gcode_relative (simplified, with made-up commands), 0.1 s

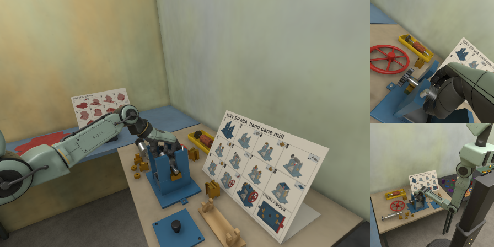R 527 126 118, 0 -1 -100, 99 -12 0, 43, tips 19 26 149, 30 87 150, 8 87 150, -13 52 68. Base. Camera 261 -510 553, 47 79 -38, 83 -54 -10

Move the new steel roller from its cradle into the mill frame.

G91 G1 X0.0 Y0.0 Z-5.5 A0.0 B0.0 C0.0 S27.8
